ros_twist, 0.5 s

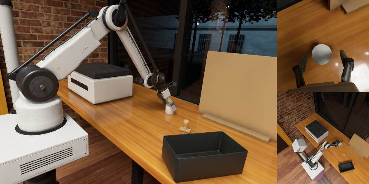R 848 -22 49, 46 -13 -88, -27 -96 0, 109. Base. Camera -112 -776 519, 63 72 -30, 76 -64 5

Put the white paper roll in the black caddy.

twist: {linear: {x: 0.018, y: -0.006, z: -0.035}, angular: {x: 0.00, y: 0.00, z: 0.00}}
gripper: {position: 0.109}
cmd_vel: {linear: {x: 0.000, y: 0.000}, angular: {z: 0.000}}
